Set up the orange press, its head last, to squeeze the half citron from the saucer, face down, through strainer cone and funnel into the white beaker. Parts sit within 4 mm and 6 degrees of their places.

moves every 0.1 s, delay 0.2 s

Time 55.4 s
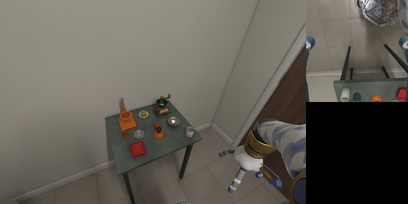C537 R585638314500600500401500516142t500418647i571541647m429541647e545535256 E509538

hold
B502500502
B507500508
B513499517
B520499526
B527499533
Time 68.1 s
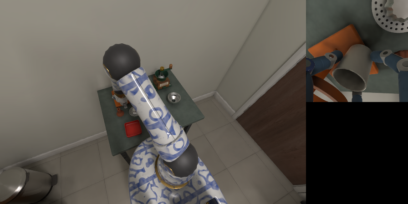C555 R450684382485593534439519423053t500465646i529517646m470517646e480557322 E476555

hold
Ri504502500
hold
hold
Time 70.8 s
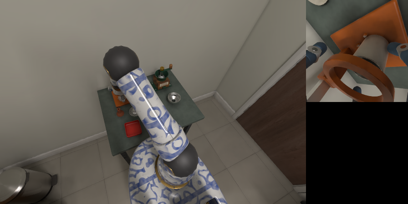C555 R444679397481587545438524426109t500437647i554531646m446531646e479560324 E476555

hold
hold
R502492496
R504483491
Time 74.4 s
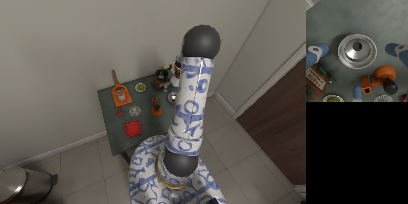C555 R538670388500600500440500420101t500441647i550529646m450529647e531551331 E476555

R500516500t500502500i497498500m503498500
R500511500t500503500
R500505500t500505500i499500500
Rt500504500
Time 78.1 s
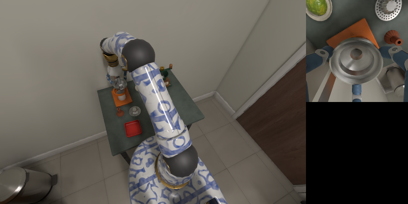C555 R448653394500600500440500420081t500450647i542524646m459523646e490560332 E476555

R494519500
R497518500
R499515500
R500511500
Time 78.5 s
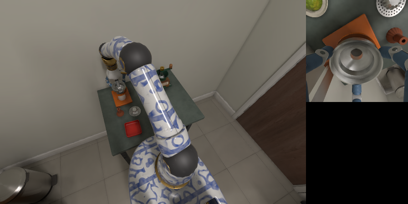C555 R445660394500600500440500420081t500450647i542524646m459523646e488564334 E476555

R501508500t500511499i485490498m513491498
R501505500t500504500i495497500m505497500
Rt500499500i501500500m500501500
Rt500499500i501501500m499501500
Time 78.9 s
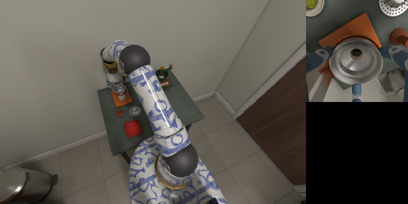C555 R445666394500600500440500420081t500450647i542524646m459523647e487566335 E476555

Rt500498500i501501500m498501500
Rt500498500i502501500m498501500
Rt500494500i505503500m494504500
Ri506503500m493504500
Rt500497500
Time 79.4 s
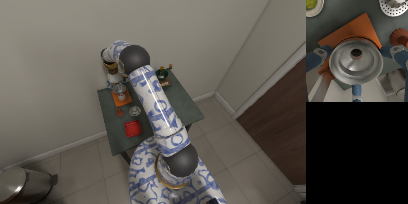C555 R445666394500600500440500420087t500447647i544525647m457524647e487566335 E476555

hold
Ri501501500m499501500
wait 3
R500490500
R501482498t500503500i498499500m502499500
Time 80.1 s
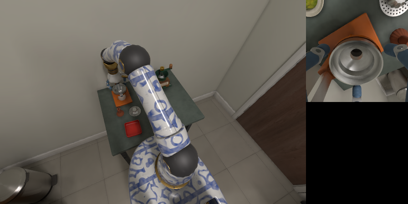C555 R445666394500600500440500420099t500442647i550528647m450529647e487566335 E476555

R505481492t500509500i493496500m507496500
R511485484t500512500i490494500m510494500
R520488473i490494500m510494500
R528492465t500507500i490494500m510494500
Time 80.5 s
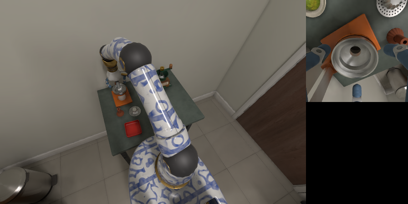C555 R445661393500600500440500420094t500446647i548527647m452527647e488563333 E476555

R532502463t500504500i495498500m504498500
R533515465t500505500i495498500m505498500e512481482
R531527471t500502500i499500500m501500500
R528534478t500505499i494496499m507496499
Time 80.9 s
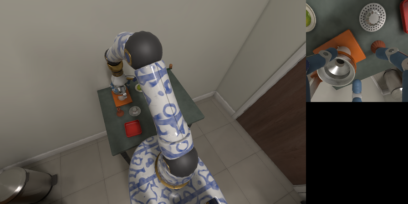C555 R457658379500600501440500420070t500456647i537521647m463521647e496550324 E476555

R523530485t500502500i498499500m502499500
R516522490t500505499i494496499m506496499
R508511495t500501500i501500500m499500500
Ri501501500
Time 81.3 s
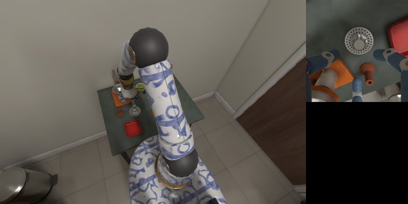C555 R469671369500600500440500420061t500461646i533519646m468519646e498548323 E476555

R500500500
Rt500499500m498501500
R500501500t500502500i498499500m502499500
R499507500t500502500
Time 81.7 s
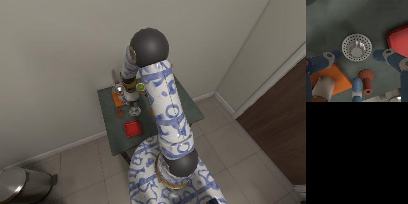C555 R471674368500600500440500420060t500462646i533519646m467519646e499549324 E476555

R498515501t500505499i493496498m507496498
R498522501t500502500i498498500m502499500
R498527501t500503500i496498500m504498500
R499526500t500500501i501501501m499501501
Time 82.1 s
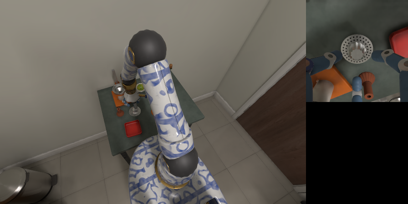C555 R471679368500600500440500420053t500465646i529517646m471517646e497551326 E476555

R500521500t500502500i497498500m503498500
R500516500t500501500i499499500m501499500
R500511500t500505500i497498500m503498500
R501506500t500501500i499499500m501499500
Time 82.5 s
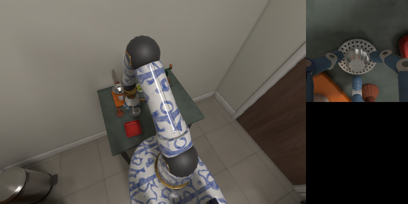C555 R470689368500600500440500420049t500467646i528516646m472516646e494557331 E476555

Rt500505499i494496498m506497498
Rt500499500i501500500m499500500
R500500500t500503499i497498499m504498499
Rt500506499i493496498m508496498
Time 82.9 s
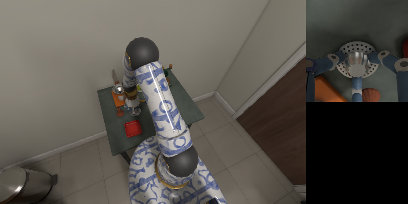C555 R470691368500600500440500420042t500470646i525514645m475514646e493559333 E476555

Rt500509497i489494496m511494496
R500499500
R500493500t500508497i489494496m510494496
R500484500t500508498
R499474501
R498466502
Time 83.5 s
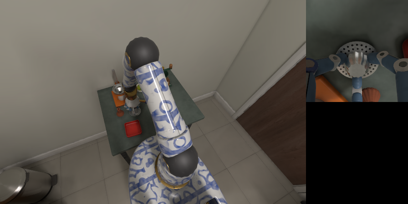C555 R470690368500600500440500420039t500472645i524514645m476514645e493558332 E476555

R495459505
R491455509e506482481
R487455514
R483459518
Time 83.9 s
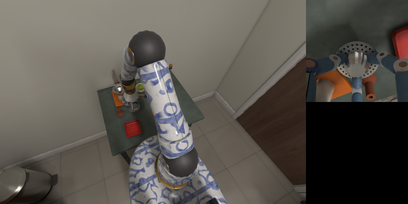C555 R469676369500600500440500420039t500472646i524514645m476513645e497551326 E476555

R478468524
R473478530
R470491533
R470500531
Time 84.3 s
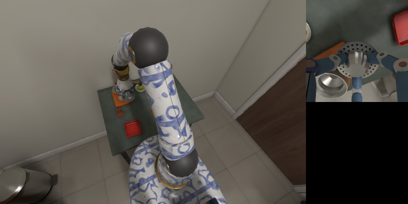C555 R461659377500600500440500420039t500472646i524514645m476513645e497548322 E476555

R475505525
R483506518
R492503509
R498501502
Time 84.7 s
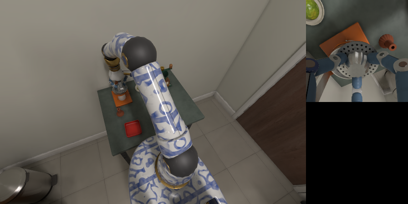C555 R449657390501600499440500420039t500472646i524514645m476513645e491558330 E476555

hold
hold
R497504504
R494508507
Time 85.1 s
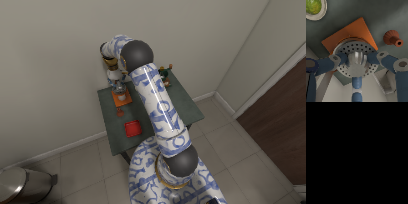C555 R447658392500600500440500420039t500472646i524514645m476513645e489561332 E476555

R495510506
R497509503
R499508501
R500508500
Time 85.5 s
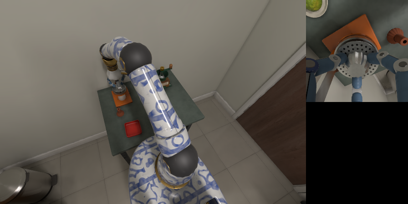C555 R445660394500600500440500420039t500472646i524514645m476513645e488564334 E476555

R501507500
R500506500t500506498i493496498m508496498
R500504500t500502499i497499499m503499499
Rt500499500i501500500m499500500
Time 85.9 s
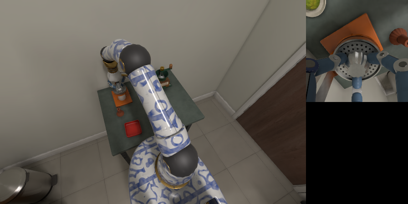C555 R445665395500600500440500420039t500472646i524514645m476513645e487566335 E476555

Rt500498500i501500500m499500500
Ri501500500m499500500
hold
hold
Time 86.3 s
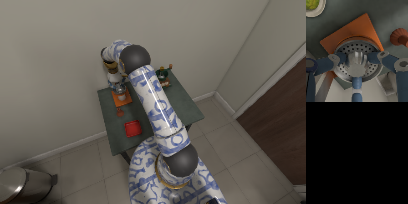C555 R445665395500600500440500420042t500471646i525514645m475514646e487566336 E476555

hold
R500492499
R501484499t500497500i502502500m497502500
R506482500500501500500t500491500i508505500m492505500
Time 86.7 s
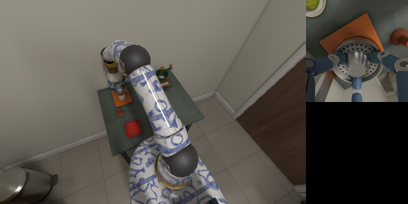C555 R445665395500600500440500420043t500470646i525514645m475514646e487566336 E476555

R512484502t500488501i511507501m489507501
R525486505500502500500
R536487510500504500500
R542495516500505500500t500498500
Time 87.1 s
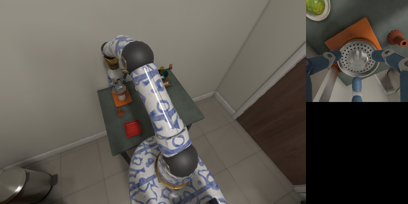C555 R447659395500600500440500420057t500463646i531518646m469518646e489562334 E476555

R541504522500505500500i502501500
R536514527500506500500m499500500e510513515
R531522530500506500500
R525527531500505499500
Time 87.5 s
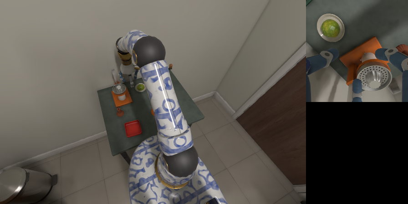C555 R466657403500600500433500425069t500457647i537521646m464521647e498560336 E476555

R520528530500505500500
R515523524501503500500
R511516517501502500500
R505508508
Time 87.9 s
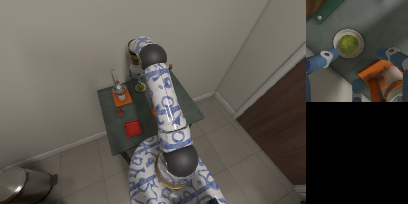C555 R477669416500600499428499431069t500457647i537522646m463521647e500571345 E476555

hold
hold
hold
R498507502t500503500i498499500m503499500
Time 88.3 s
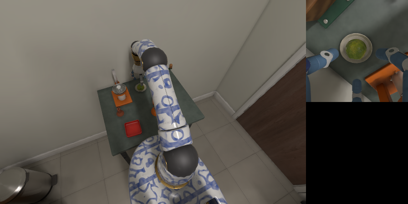C555 R479672419500600500427500432069t500457647i537522646m463521647e501577348 E476555

R497515503t500505500i496498500m504498500
R496522503m504498500
R496527502t500502500i498499500m502499500
R498526501t500505499i494496499m507496499
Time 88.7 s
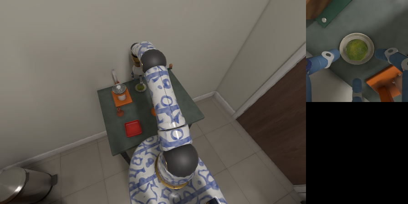C555 R478676420500600500427500432064t500461647i535521646m466520647e501579349 E476555

R499522500t500503500i496498500m503498500
R500515500t500505500i496498500m504498500
R500511500t500504500i497498500m503498500
R500506500t500501500i499499500m502499500
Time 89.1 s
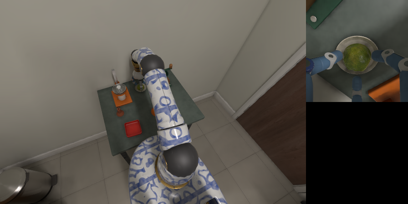C555 R477687421500600500427500432054t500465646i531518646m470517646e500586352 E476555

Rt500504499i494496499m506496499
Rt500500501i501500500m500500501
Rt500504499i496498499m504498499
Rt500507498i492496498m508495497
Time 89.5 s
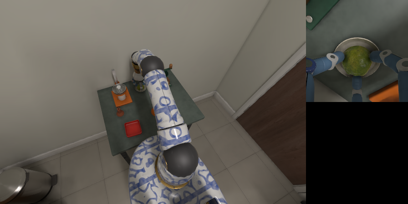C555 R477689421500600500427500432046t500468646i527516646m474515646e499588353 E476555

Rt500511497i488493496m512493495
R500498500
R500492500m511494496
R500485498
R497479493500499500500i490494496
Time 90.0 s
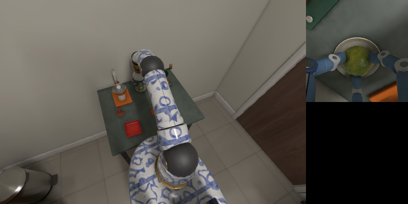C555 R477689421500600500427500432042t500471646i525515646m476514646e499588353 E476555

R494473488500498500500
R491464483500497500500
R489458478500496500500
R486456476499495499500
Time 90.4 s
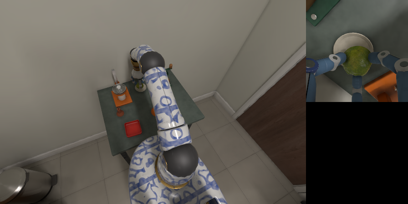C555 R476682419500600500428500431041t500472646i525515645m476514646e500580349 E476555

R483458476499495499500
R477462475499495500500
R471467474499494500500e489479479
R464477476499495500500
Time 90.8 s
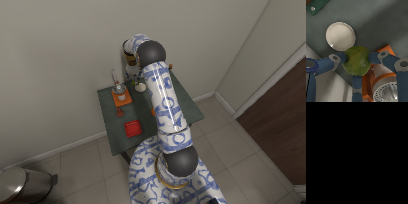C555 R469662408500600501433501426041t500472646i525515645m476514646e499565340 E476555

R460488479500496500500
R466497485500497500500
R475501490499498500500
R487502496
